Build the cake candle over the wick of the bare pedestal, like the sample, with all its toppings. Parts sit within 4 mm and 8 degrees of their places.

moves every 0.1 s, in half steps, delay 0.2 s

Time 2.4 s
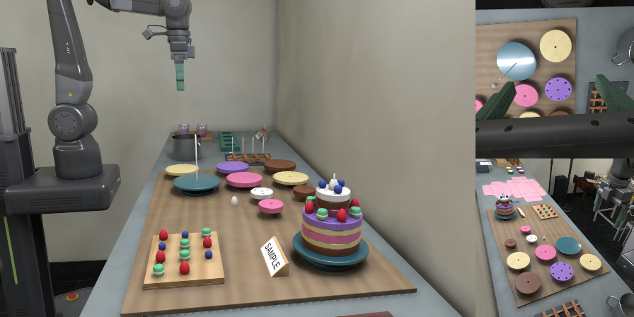C515 R460518525500600500484500599110e372435541

hold
B499495500
B496482500
B492467501
B489456501
B489453501
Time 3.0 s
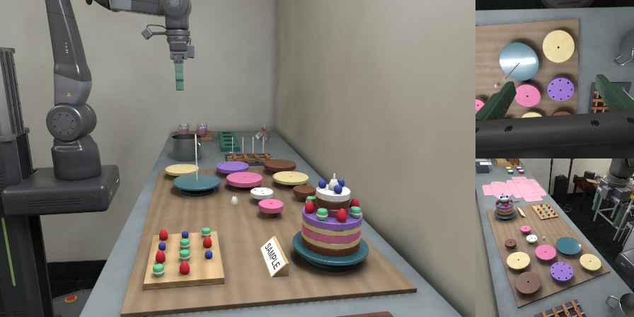C515 R459518515500600500484500599110e371435533

B490459501
B493471501
B497487500
hold
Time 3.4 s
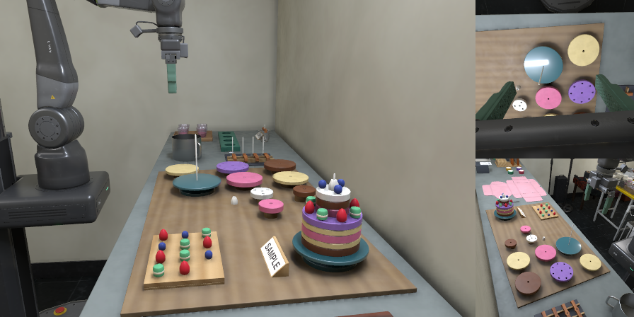C515 R458518498500600500483500599110e370435515

hold
hold
hold
hold
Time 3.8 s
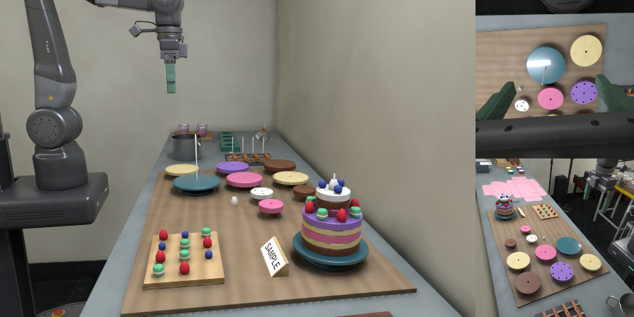C515 R458518499500600500483500599110e370435515

hold
hold
R515506507499510504500
R532512515499520506500
R549518522500526510500
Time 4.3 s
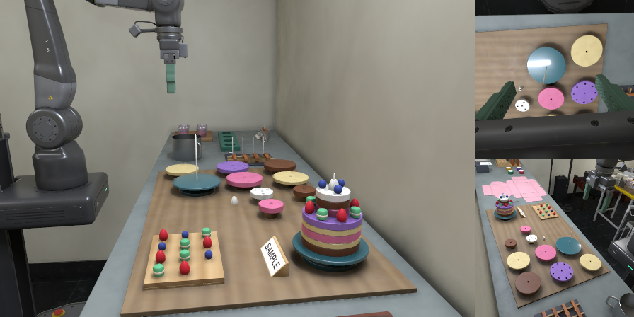C515 R458518499500600500485500599110e372435515

R556518526500532512500
R560522528500534512500
R558522528502534511500
R558520528504534511500
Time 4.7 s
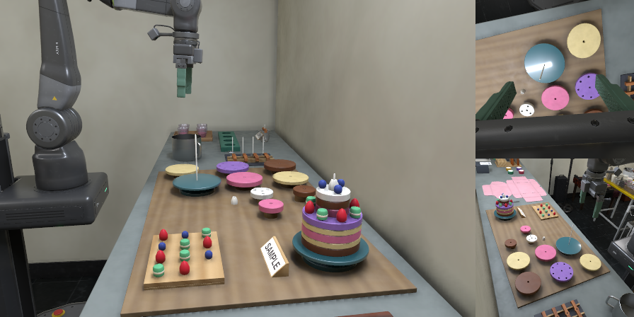C515 R469522504492600500506500600110e389437516

R560520528504536511500
R560520528504536511500
R557520530504534511500
R557520530506534511500
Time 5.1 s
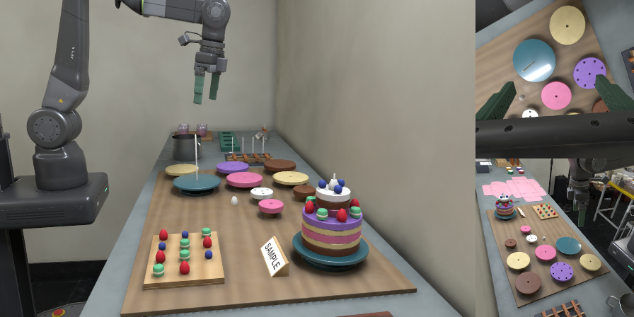C515 R483527510483598506533500594110e407443517

R559520530506534509500
R560520528508534510500
R559520530508536510500
R561520531509536508500
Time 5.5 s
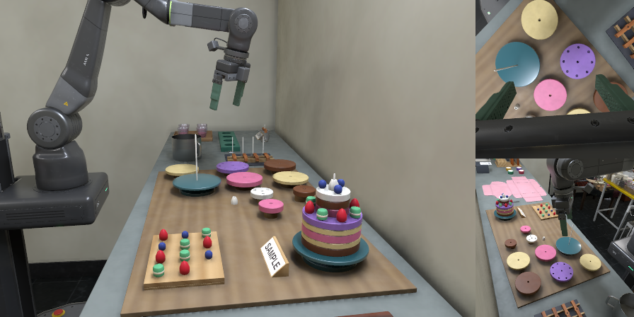C515 R498532517477596517559500581110e423450518

R561518531509534508500
R559518530511534508500
R561520531511536506500
R563520531511536504500
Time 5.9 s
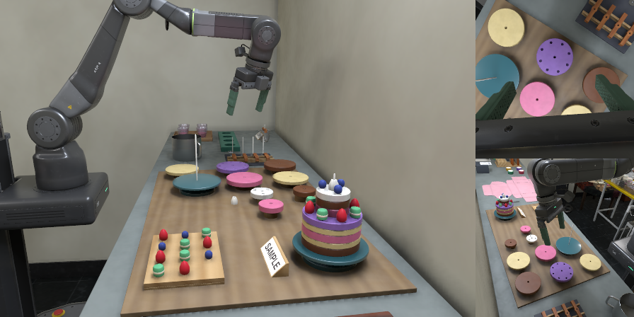C515 R512536524476593530579501562110e436460518

R563522531511534504500
R563528531511534504500
R561538531511534504500
R557556530512532502500
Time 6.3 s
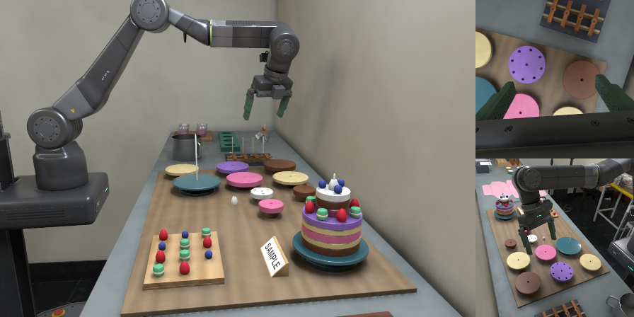C515 R525541530481589541591500541110e446469517

R550570524510528500500
R532566515506518499500
R513550507502508498500
R502526502
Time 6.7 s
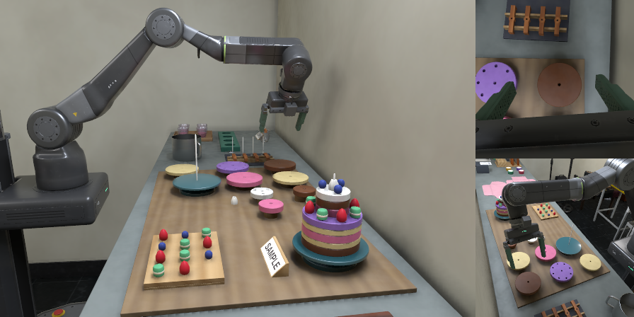C515 R537554536489585551598500520110e454479517

R498508502500500500500
hold
hold
hold
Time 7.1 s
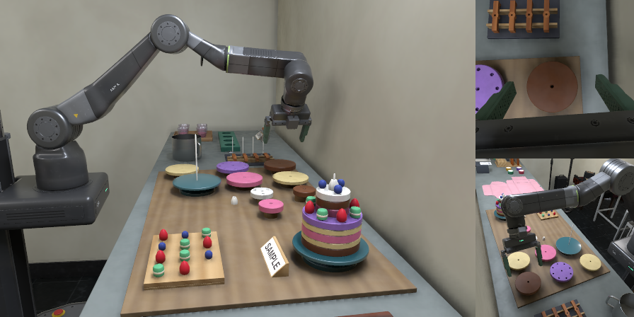C515 R538560536490585552598500518110e455480517

hold
R496496501
hold
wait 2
R491520506
